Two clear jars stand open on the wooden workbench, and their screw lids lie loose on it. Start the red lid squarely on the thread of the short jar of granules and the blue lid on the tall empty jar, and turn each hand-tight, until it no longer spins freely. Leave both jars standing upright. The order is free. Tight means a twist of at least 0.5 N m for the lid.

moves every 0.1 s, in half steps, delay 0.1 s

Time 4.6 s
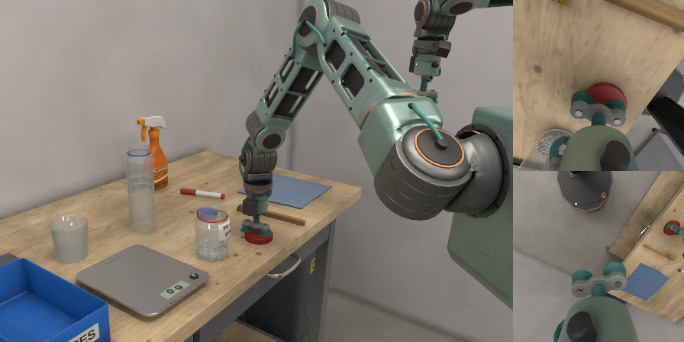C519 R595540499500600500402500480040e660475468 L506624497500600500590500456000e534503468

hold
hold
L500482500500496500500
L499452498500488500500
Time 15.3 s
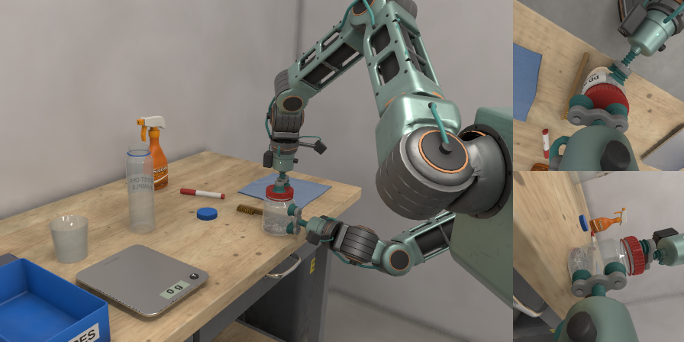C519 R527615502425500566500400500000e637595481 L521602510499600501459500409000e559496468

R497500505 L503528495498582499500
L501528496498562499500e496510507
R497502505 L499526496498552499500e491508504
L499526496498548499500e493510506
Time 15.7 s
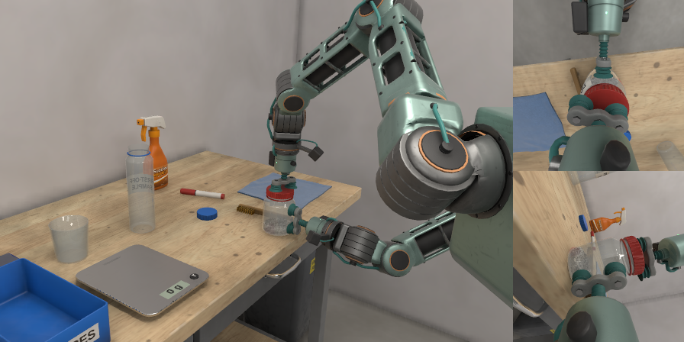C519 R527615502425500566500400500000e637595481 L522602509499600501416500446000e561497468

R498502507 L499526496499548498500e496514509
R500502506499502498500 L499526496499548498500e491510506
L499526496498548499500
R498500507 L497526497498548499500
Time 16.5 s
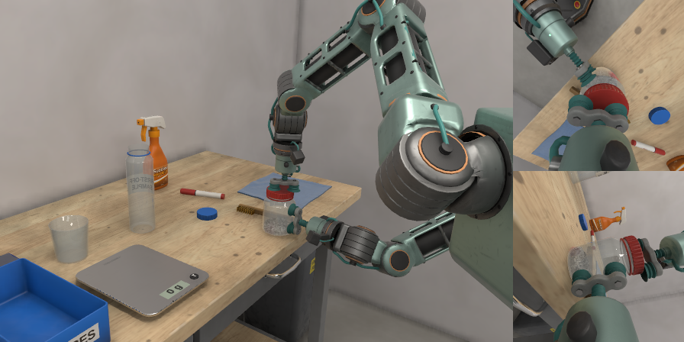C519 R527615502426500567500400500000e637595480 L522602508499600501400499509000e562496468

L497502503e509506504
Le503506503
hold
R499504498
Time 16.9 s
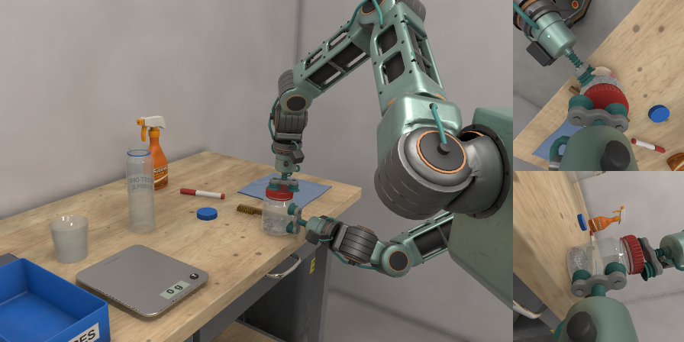C519 R527615503426499567502400501000e637595480 L522602508497600501400497507000e563496467

L498506501
L500512500
L500518500e483506505
R500504500501500496500 L500526500499504498500e479506506
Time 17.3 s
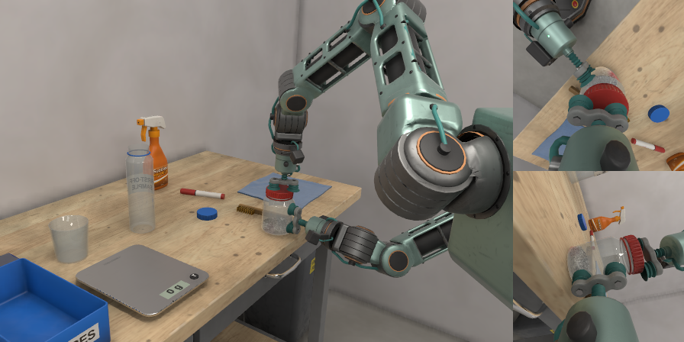C519 R527615503426499567501400500000e637595480 L522602508497600501400497507000e563496467

L498530501499506498500
R502502499 L500534500499512498500
R502502499499502496500 L500536500498516499500
R502502499499502496500 L500536500498518499500
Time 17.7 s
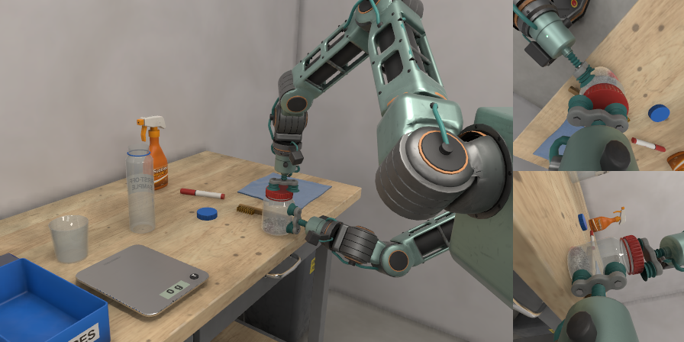C519 R527615503426500567500400500000e637595480 L522602508497600502400497509000e561495467

R502502501 L499536498498518499500
hold
R503502503 L498536499497508497500
hold
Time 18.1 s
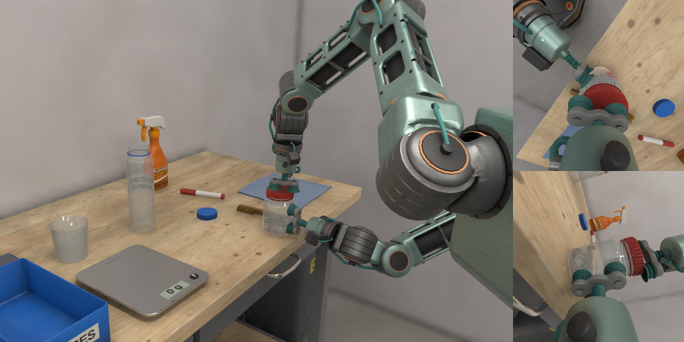C519 R527615502426500568499400500000e637595480 L522602508497600502402497518000e562496467

hold
R503502505499500498530 L498528501497494497500
L498522501496486493500
L498514501496488491500
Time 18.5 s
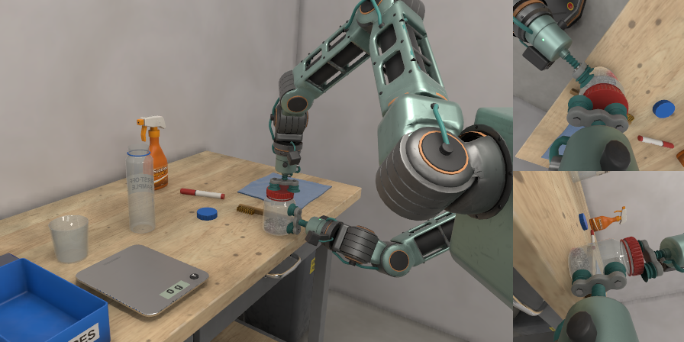C519 R528615503426501567499400500000e637595481 L522602508498600501401498513000e561495467

R502502499 L496506499
R506504492 L490488492498500492500
R517502485 L477472481498504494500
R534492471500498500500 L450464457499530496500
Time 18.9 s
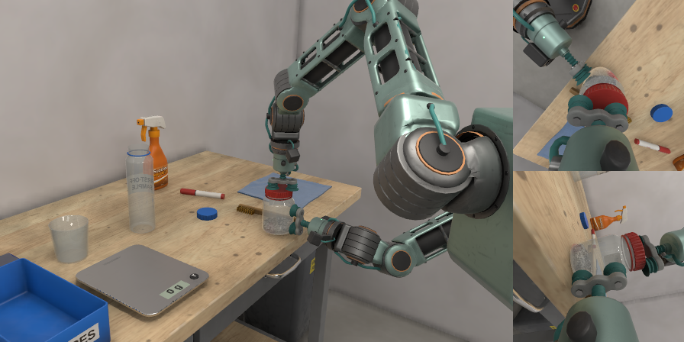C519 R529615502426501567498400500040e639595482 L520600507500600500401500512000e559493465

R547482457500496500500 L424466431499560496500
R550480456 L405476415499578496500
R544484462 L397486413499580498500
R532490471 L400492417499578498500
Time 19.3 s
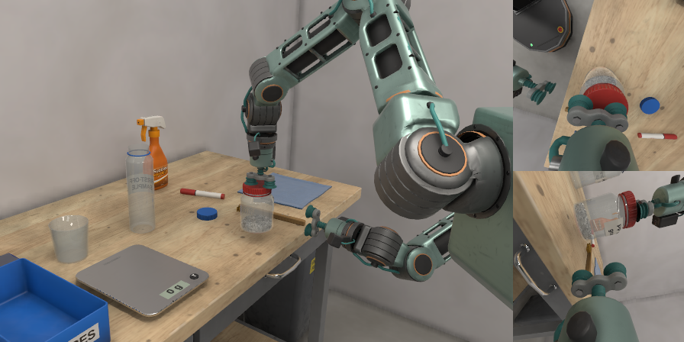C519 R538612494425502566498400500040e643593485 L504595494501600500414501551000e554491463

R522496480 L409494422499572498500
R512500491 L424504431498564499500
L437516442498554499500
L455530462498542499500
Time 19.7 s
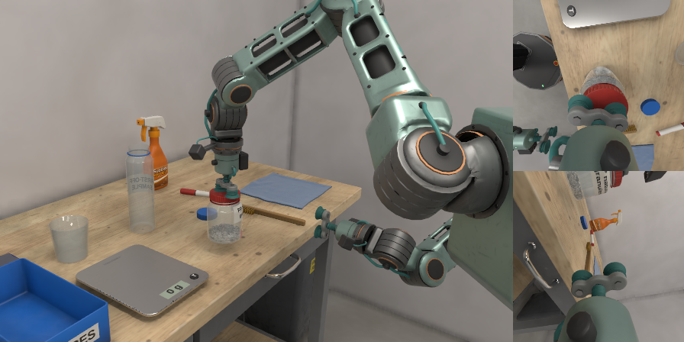C519 R542611490425501566498400500040e644593486 L487595479501600500447500585000e544492463

L471540477498530499500
L486536487498516501500
L497526495498506501500
L501514498
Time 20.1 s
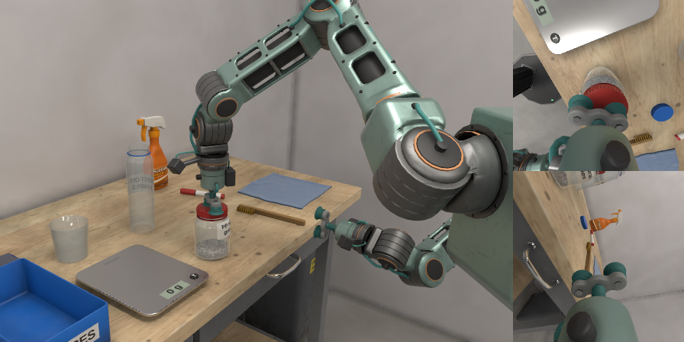C519 R542611490425501566498400500040e644593486 L481602475500600501463500593000e537498465

hold
hold
L500510500
L500510500495502495530
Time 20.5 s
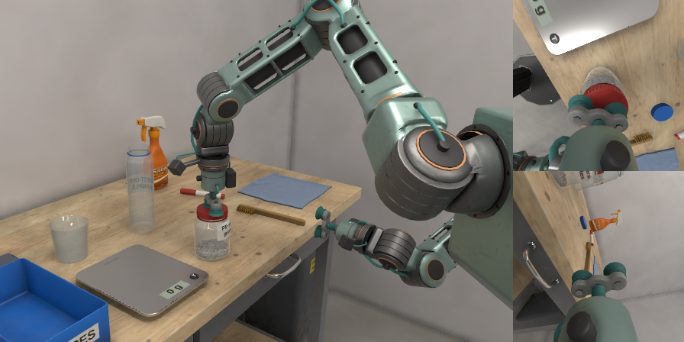C519 R542611490425501566498400500040e644593486 L481602474500600501463499593000e537498465

hold
L502508499
R498502501
L501502502
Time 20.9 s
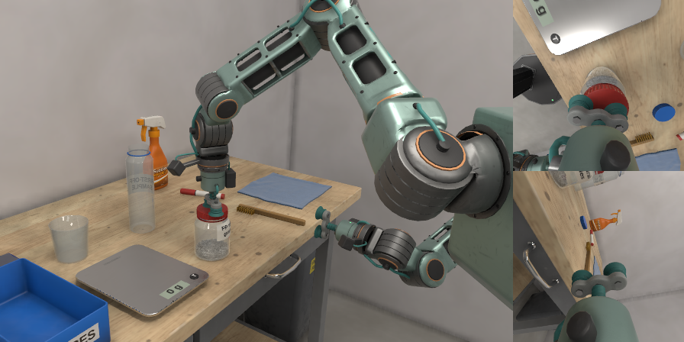C519 R542611490425501566498400500040e644593486 L482602474501600500463500593040e536498465

L499486504
L495466512498496499500
L486444533498474501500
L476432558498448501500
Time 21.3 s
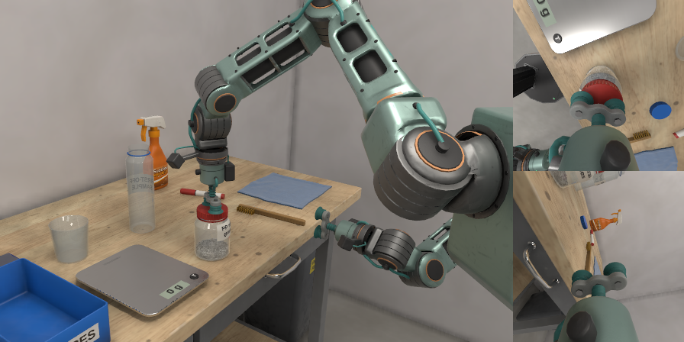C519 R542611490425501566498400500040e644593486 L480596477502600499457502590040e537494463

L467448585498430501500
L461478603498420501500
L463504613500416500500
L470516613501416502500
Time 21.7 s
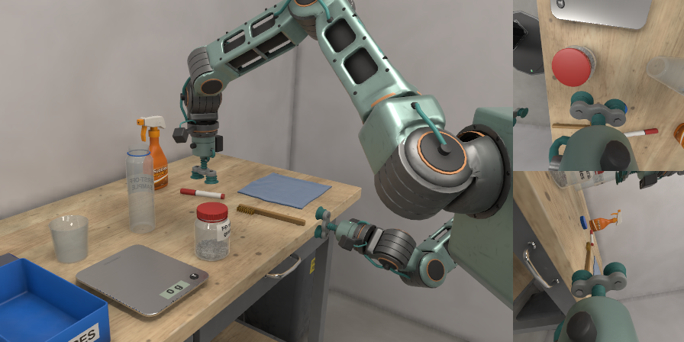C519 R542611490425501566498400500040e644593486 L473589497503600499416503555040e526495459

L479528611501416502500
L490540604501418502500
L498560585501422502500
L500576564501428502500
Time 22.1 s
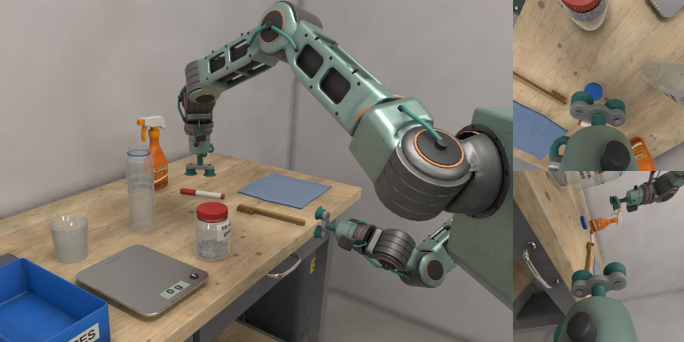C519 R542611490425501566498400500040e644593486 L470595517502600499400502505040e517506461

L502578539501442502500
L503568520501458502500
L503552505501476502500
L502536501
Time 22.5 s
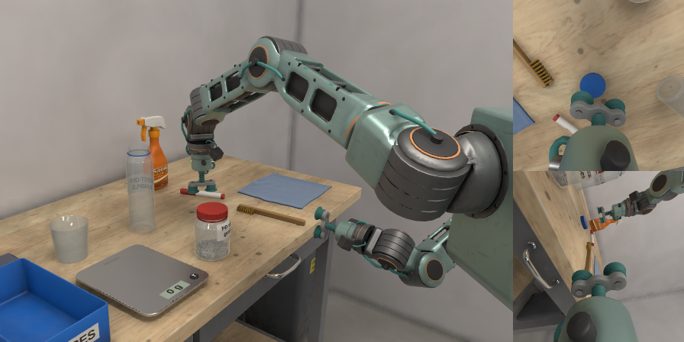C519 R542611490425501566498400500040e644593486 L470611524502600499406501466040e512522466

L500520500
L500508500
hold
hold
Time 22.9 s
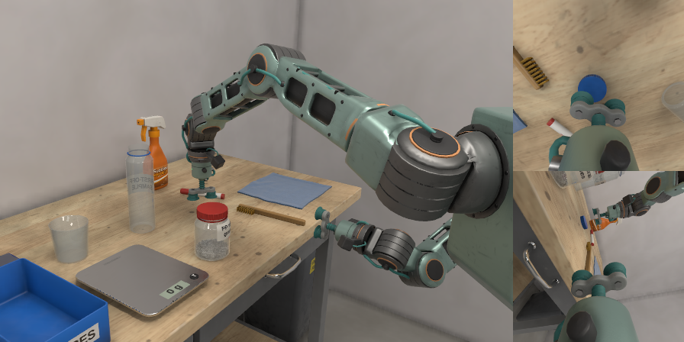C519 R542611490425501566498400500040e644593486 L470613524501600499406501466040e512523466

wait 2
L500516500500500500460
L499534498
L499542496501500502500
L499540496
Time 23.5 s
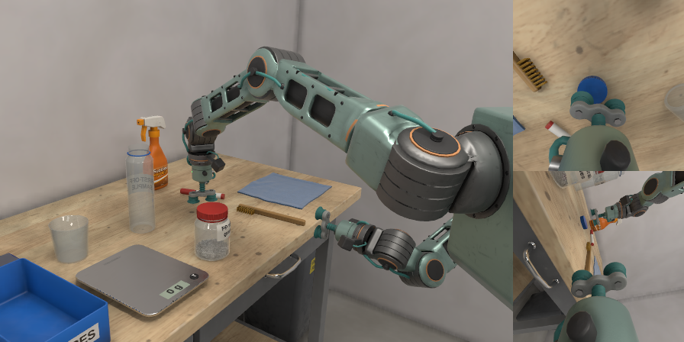C519 R542611490425501566498400500040e644593486 L470617524502600499406501466040e512526467

L499532498502500501500
L500522500
L502510499
hold
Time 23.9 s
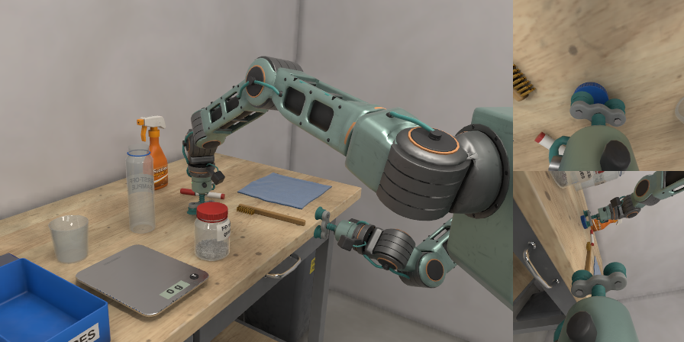C519 R542611490425501566498400500040e644593486 L470624524501600501406501466000e511530468

L500504500499500502500
hold
hold
L499478498499492502500
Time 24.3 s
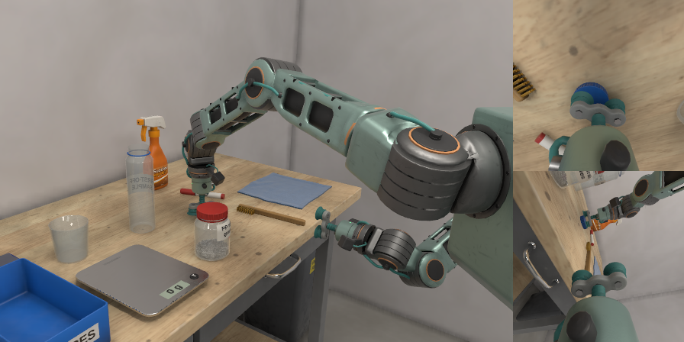C519 R542611490425501566498400500040e644593486 L470624524502600501406502466000e511530467

L499450498499478502500
L500412494497454505500
L501384489497432505500
L499366488497420505500
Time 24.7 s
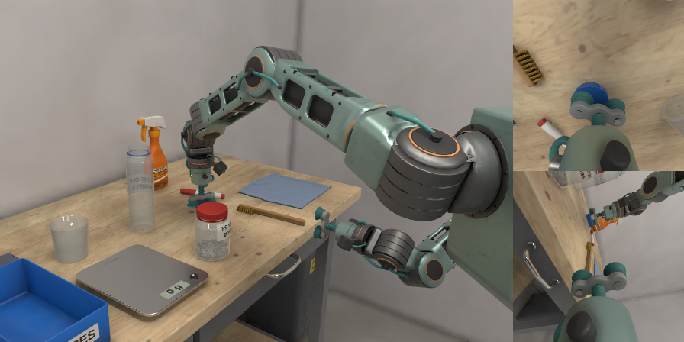C519 R542611490425501566498400500040e644593486 L470615523502600501413502451000e511522465

L494364485497416503500
R500500500 L487366483494416502500
L480372478494416502500
L461382469494416502500
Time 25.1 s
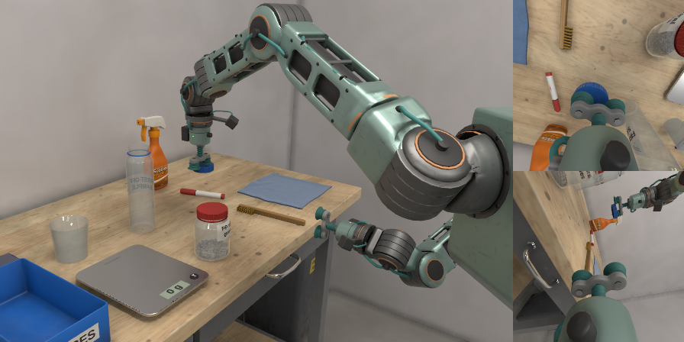C519 R542611490425501566498400500040e644593486 L469587520501600502455502411000e512504457

L442396459494416502500
L423410452494414500500
L412430449494416500500
L404456451496420499500
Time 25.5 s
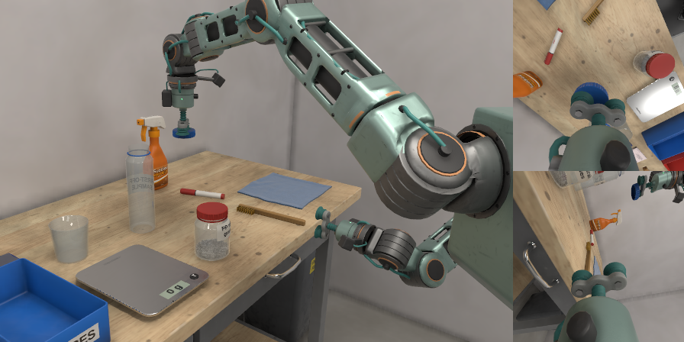C519 R542611490425501566498400500040e644593486 L458564512500600501515501401000e510497450

L410482457496428499500
L432518470496440499500
L459548484496456499500
L481552492496478499500
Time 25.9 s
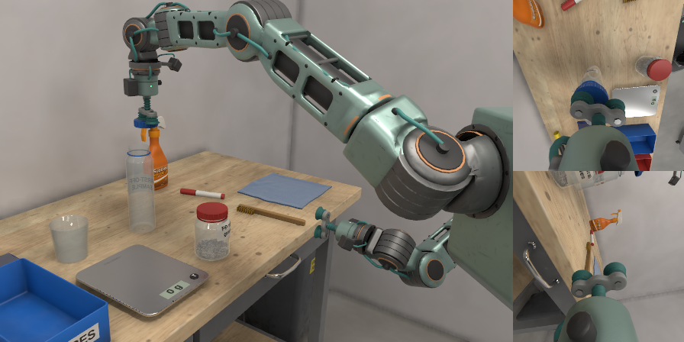C519 R542611490425501566498400500040e644593486 L440560503501600501563501422000e502506449

L495538497
L501520498
hold
L501502498497500497500
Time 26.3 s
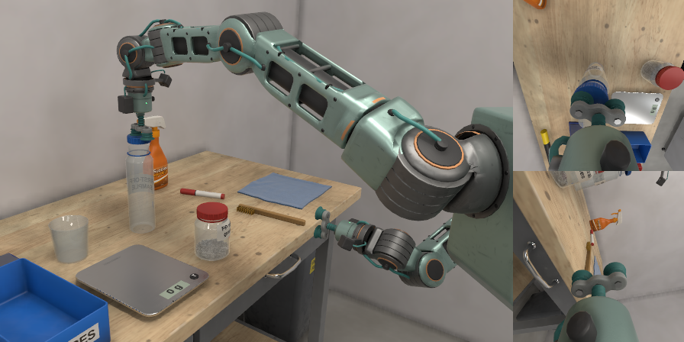C519 R542611490425501566498400500040e644593486 L437568503500600500570500429000e500510450

hold
L502502499497500495500
L502500499
hold
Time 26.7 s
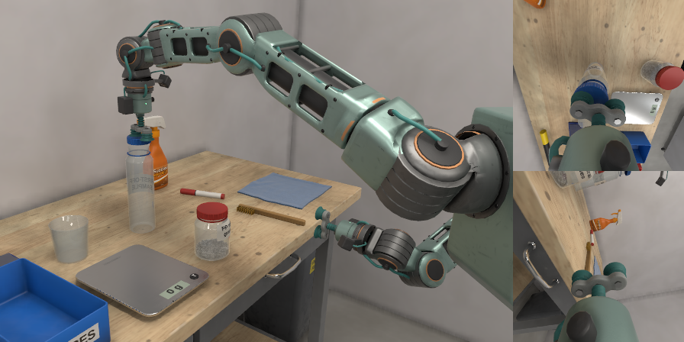C519 R542611490425501566498400500040e644593486 L437568503501600500570500429000e499510450

L501500498
L501502496495500497500
L500504492
L500508494
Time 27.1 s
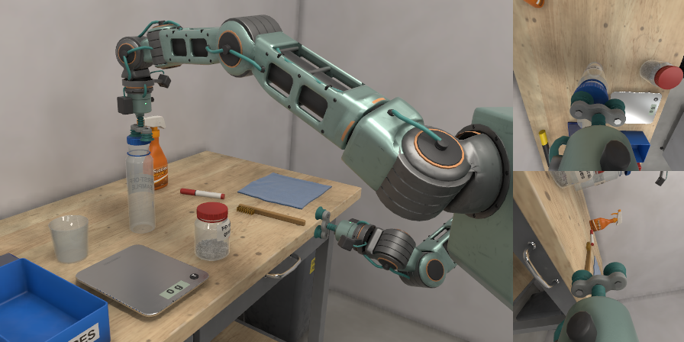C519 R542611490425501566498400500040e644593486 L437568502501600499570499429000e499511450

L501508496
L501506496
hold
hold
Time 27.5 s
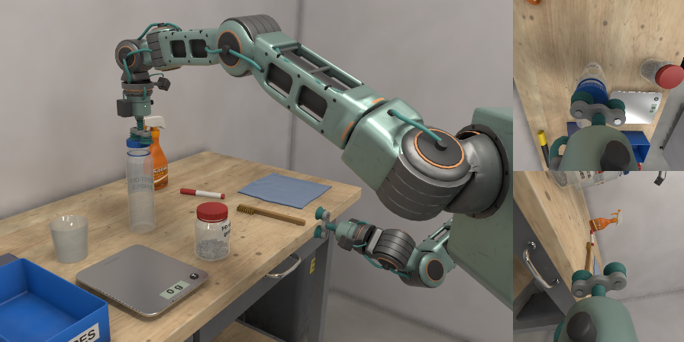C519 R542611490425501566498400500040e644593486 L437570501501600499570498429000e499511450

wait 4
L501502498
hold
hold
hold
L502500499
hold
L501504502
L500508500
